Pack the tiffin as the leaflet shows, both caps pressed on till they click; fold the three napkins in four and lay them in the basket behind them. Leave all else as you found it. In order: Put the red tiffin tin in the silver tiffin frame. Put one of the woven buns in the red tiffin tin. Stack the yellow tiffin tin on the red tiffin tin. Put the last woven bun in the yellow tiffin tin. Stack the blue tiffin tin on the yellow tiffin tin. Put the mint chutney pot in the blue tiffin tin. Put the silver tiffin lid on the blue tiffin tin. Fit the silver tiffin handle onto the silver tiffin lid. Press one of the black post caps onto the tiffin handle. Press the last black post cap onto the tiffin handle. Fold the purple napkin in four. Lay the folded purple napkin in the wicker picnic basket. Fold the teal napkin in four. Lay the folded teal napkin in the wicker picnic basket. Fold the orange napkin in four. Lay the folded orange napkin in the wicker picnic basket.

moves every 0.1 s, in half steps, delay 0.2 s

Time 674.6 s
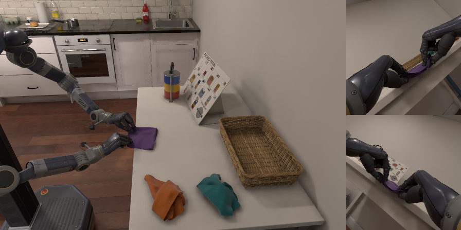C534 R449688472570553549543415530000t515537626i526548625m502549626r490541556l478541551e360655380 L450687494577553463452585523000t515463626i524449626m506448627r490457556l478458551e346655568

R510464501498500502500m503490494 L508462503
R514456501498500504500 L510456501502500502500
R516454501498500504500 L512452501502500504500
R518454500498500504500 L514454501502500504500
R520456500 L518456502502500502500e503506492
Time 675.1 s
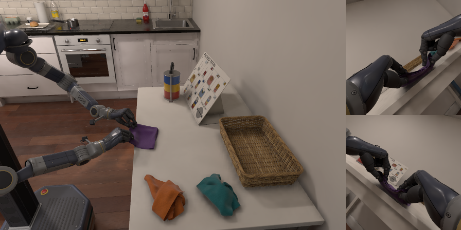C534 R452680472568555548545417532000t515537625i526548625m502549626r490543556l478542551e360654379 L452679494576555465451584524000t515463626i524449626m506448627r490457556l478458551e344655569

R520456502498500502500e507502509 L520456502502500502500e505508486
R520460502498500502500e505506514 L520458500e502516476
R518464500498500502500e503510516 L516464501500500502500e500518474
R516468501 L514466501e513504491
R518464502500498502500 L516462501502500502500e538464527
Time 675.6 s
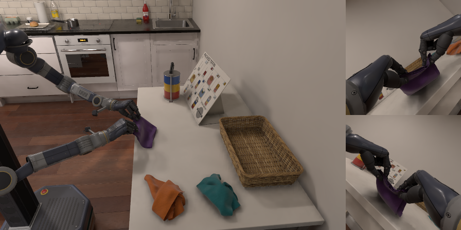C534 R458669472567558547548419533000t515537625i526548625m502549626r490543556l478542551e360655381 L458668495574558465448582525000t515463626i524449626m506448627r490457556l478458551e343658565

R522458500498498502500 L518458502e560430553
R522458502498500502500 L520456502502500502500e564418552
R522458502498500502500 L522456502502500504500e557422539
R520456502498500504500 L520454502502500504500e550428528
R518454500 L516454501502502502500e544428522
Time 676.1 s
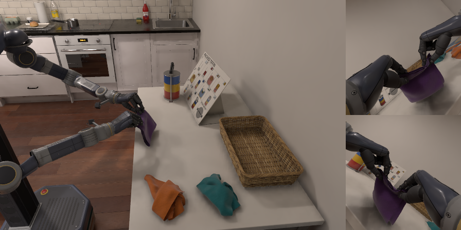C534 R464659472565560546549420535000t515537625i526548625m502549626r490543556l478542551e370646378 L463658495573559465447580526000t515463626i524449626m506448627r490457556l478458551e354647572

R518454500498500502500 L516454501502502502500e539428517
R518454502498498504500 L516454501502500504500e535430513
R518454500498498504500 L516454501502500504500
R516454499498500504500 L514452501502502504500
R516452501498500504500 L514452501
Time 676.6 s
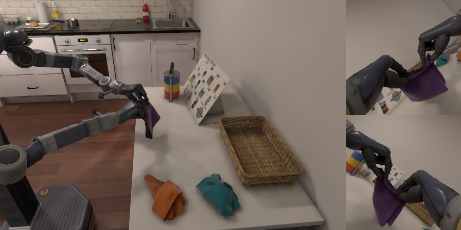C534 R470647473563563546551422537000t515537625i526548625m502549626r490543556l478542551e382626374 L469646495570563466444578528000t515463626i524449626m506448627r490457556l478458551e365627578

R514452501 L514452503502500504500
R512458501496498502500 L512456503504500504500e522416498
R512462499e517436512 L510460501e521424492
R508470499498500502500 L508470501502500502500e513446493
R504480498 L504480502e509464493
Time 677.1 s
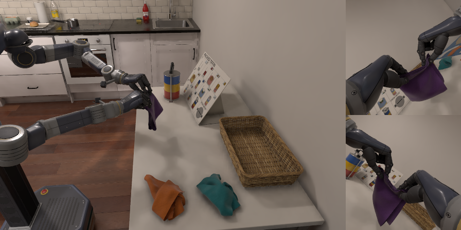C534 R474635473560566545553425539000t515537625i526548625m502549626r490543556l478542551e388608375 L473634496567566466441575530000t515463626i524449626m506448627r490457556l478458551e372607579

R500490500 L500490502e502484498
Le500496500
R498500498i494490496
L498498500
hold
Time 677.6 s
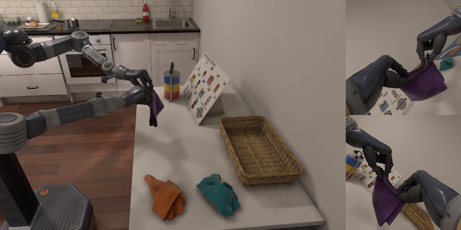C534 R476631473560567544554426540000t515537625i526548625m502549626r490543556l478542551e390599376 L474629496566567467441574531000t515463626i524449626m506448627r490457556l478458551e373598578

hold
hold
hold
hold
hold
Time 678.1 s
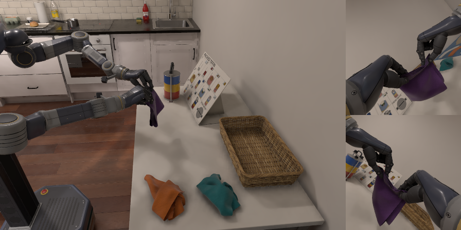C534 R476631473560567544554426540000t514538625i524549625m502549625r490543556l478542551e389600376 L474629496567567467441574531000t515463626i524449626m506448627r490457556l478458551e374598578

hold
hold
hold
hold
hold
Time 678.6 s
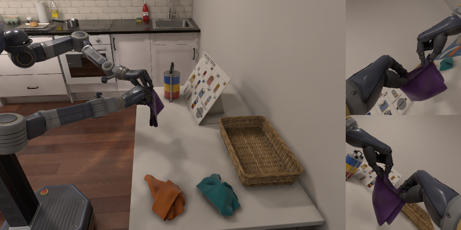C534 R476631473560567544554426540000t514538625i524549625m502549625r490543556l478542551e389600376 L474629496567567467441574531000t515463626i524449626m506448627r490457556l478458551e374598578

hold
B502499500
B507497500
B513494500
B519491500
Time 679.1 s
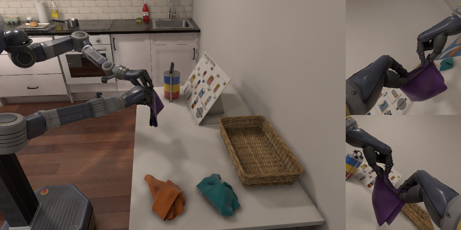C534 R476631473560567544554426540000t514538625i524549625m502549625r490543556l478542551e390600376 L475629496567567467441574531000t515463626i524449626m506448627r490457556l478458551e374598578

B525488500
B531486500
B535483500
B540481500
B544479500
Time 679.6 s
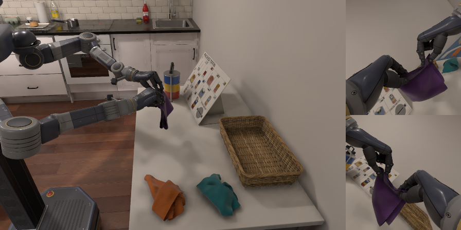C534 R488631469560567544554426540000t514538625i524549625m502549625r490543556l478542551e402600371 L487629491567567467441574530000t515463626i524449626m506448627r490457556l478458551e386598573

B547478500
B550477500
B553476499
B554474499
B555474500
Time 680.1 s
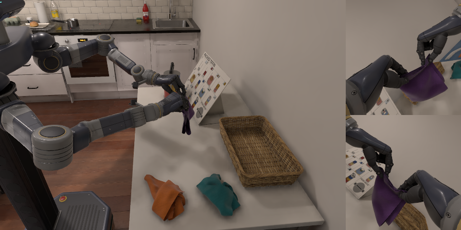C534 R517631458560567544554426540000t514538625i524549625m502549625r490543556l478542551e427600362 L515629481567567467441574531000t515463626i524449626m506448627r490457556l478458551e411598564

B555474500
B555474500
B553475500
B551476500
B548477499
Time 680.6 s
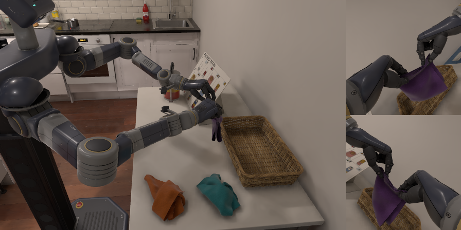C534 R548631446560567544554426540000t514538625i524549625m502549625r490543556l478542551e458600350 L546629469566567467441574531000t515463626i524449626m506448627r490457556l478458551e442598552

B545479500
B542481500
B538483500
B532485500
B527487500
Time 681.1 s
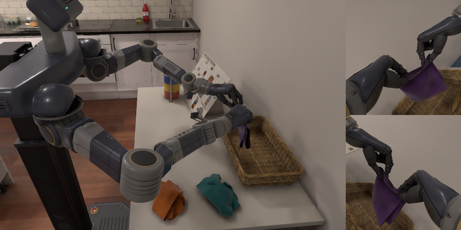C534 R574631436560567544554426540000t514538625i524549625m502549625r490543556l478542551e485600340 L572629459566567467441574531000t515463626i524449626m506448627r490457556l478458551e469597542

R494496501500500500500 B521490500
B515493500
B509495500
hold
hold
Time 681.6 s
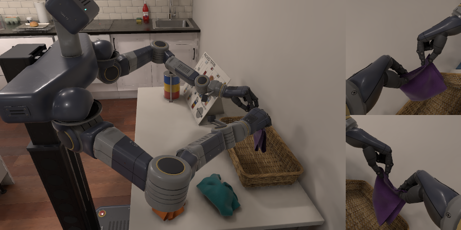C534 R587631431559567544554426540000t514538625i524549625m502549625r490543556l478542551e499599335 L585630454566567467441574531000t515463626i524449626m506448627r490457556l478458551e483597537

hold
hold
R500500500
hold
hold
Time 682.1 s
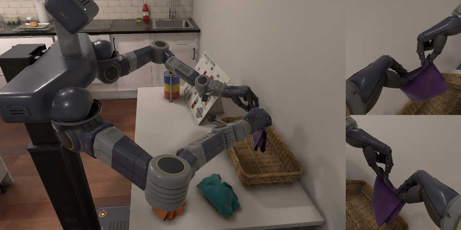C534 R587631432559567544554426540000t514538625i524549625m502549625r490543556l478542551e500600334 L585629454567567467441574531000t515463626i524449626m506448627r490457556l478458551e484598536

hold
hold
hold
hold
hold
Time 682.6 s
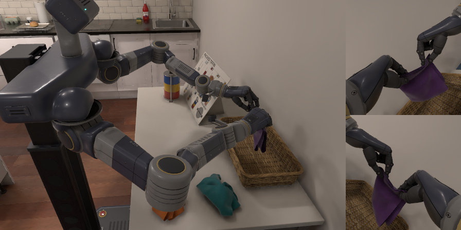C534 R587631431559567544554426540000t514538625i524549625m502549625r490543556l478542551e500600334 L585629454566567467441574531000t515463626i524449626m506448627r490457556l478458551e484598536

hold
hold
hold
hold
hold
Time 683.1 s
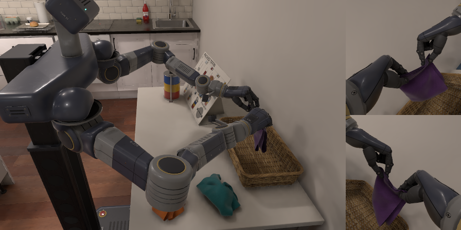C534 R587631432559567544554426540000t514538625i524549625m502549625r490543556l478542551e500600334 L585629454566567467441574531000t515463626i524449626m506448627r490457556l478458551e484598536

R502500498 L500500498
R506500497500500498500e504512504 L504500496e509496493
R515502493502500498500e505516508 L513502491500500502500e513490485
R523504492502500496500 L519504488502500502500e520488478
R531504491502502496500 L523506484502500502500
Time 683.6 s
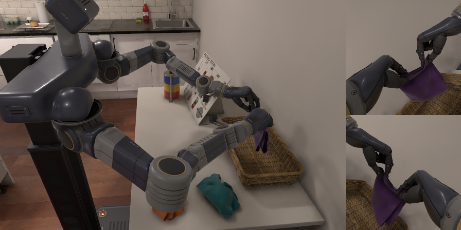C534 R588631431560567544553425540000t514538625i524549625m502549625r490543556l478542551e500600335 L586630454566567467441574531000t515463626i524449626m506448627r490457556l478458551e485597536

R533504489504502494500 L527506484502500502500
R533504489 L528508482502500504500e527496466
R535506489503502494500 L528506482e527494464
R535504489504502494500 L528504482502500502500
R535506489504502494500i496489495 L528508482
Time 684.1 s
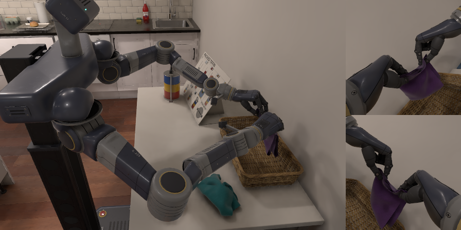C534 R598633428563563546551422537000t514538625i524549625m502548625r490543556l478542551e500612337 L594632449564569468438572532000t515463626i524449626m506448627r490457556l478458551e491595529

R535504489503502494500 L527510484500500502500
R533506489503502494500 L525514486502500504500e521512468
R533508489504502494500 L523518488e519514469
R531514489504502494500 L517524489502500502500
R527520490 L508532495
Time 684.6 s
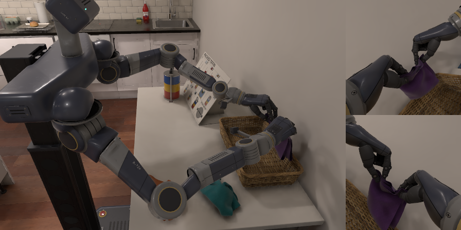C534 R608635425566559547548419534000t514538625i524550625m502549625r490543556l478542551e498634348 L602635445562572468436570533000t515463626i524449626m506448627r490457556l478458551e496596520

R521524494 L504532498
R512530497 L500534500500500502500
R506534497 L498534502
R502536496500502500500 L498534502
R500536496498502502500 L498534502502500500500
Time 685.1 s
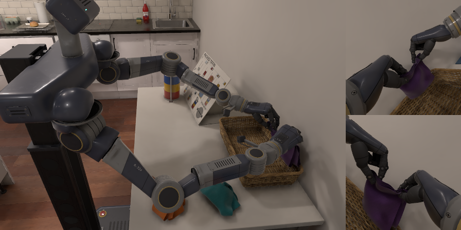C534 R615643424567557547546418533000t515538625i524550625m502549625r490543556l478542551e497644362 L605645444561573468435568533000t515463626i525448626m506448627r490457556l478458551e498605517

R502536496 L498534502
R502534496 L498532502502500502500
R500532498 L496530502
R500524498500500502500 L496524502
R500516496 L496518504
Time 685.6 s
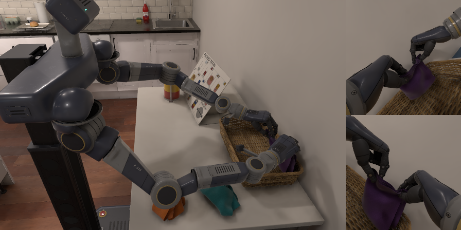C534 R616654424567558547547418533000t515538625i524550625m502548625r490543556l478542551e496648369 L605655443560574469434567534000t515463626i525448626m506448627r490457556l478458551e497616515

R500506496498502500500 L496510504
hold
R500496496
hold
hold
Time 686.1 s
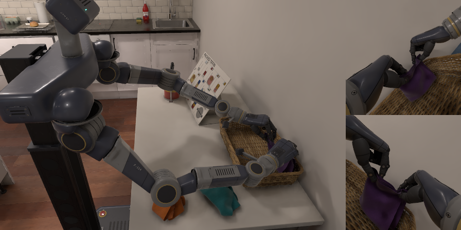C534 R616658424566559546548419534000t515538625i524550625m502548625r490543556l478542551e496648371 L605659443560574469434567534000t515463626i525448626m506448627r490457556l478458551e495624513

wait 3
R496494496500500500500
R495494494500500502500 L494498501502500502500
R493496493498500504500 L492500501
R491498493496500504500e504490478 L490498501502500502500
R491500493496500506500e504490478 L490502501502500504500
R491496493496500506500e504492482 L490500501502502504500
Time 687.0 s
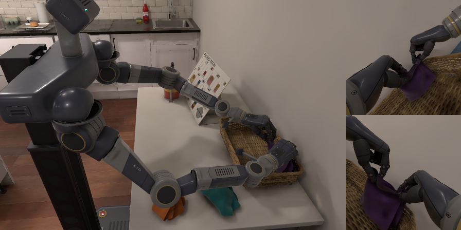C534 R615659423565560546549420535000t515538625i524550625m502548625r490543556l478542551e495648370 L605659443559575470434566535000t515463626i525448626m506448627r490457556l478458551e496621513

R491498493496500504500e503492484 L490502501504502504500
R490498495496498504500e503490484 L490502503
R491498493498500504500 L490500501502500504500
R490498495497500506500 L492502503502500504500
R491498493496500506500 L492502501504502504500
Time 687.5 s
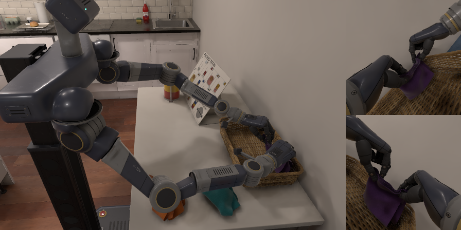C534 R612660423562565544552424539000t515538625i524550625m502548625r490543556l478542551e495647364 L603661443556577471432563537000t515463626i525448626m506448627r490457556l478458551e497616514

R491498493496498504500 L490502501
R490498495496498504500 L490502501502500502500
R488498495496500506500 L492502503502500504500
R489498493496500506500 L492502503
R491498493498500504500 L490502501504500504500
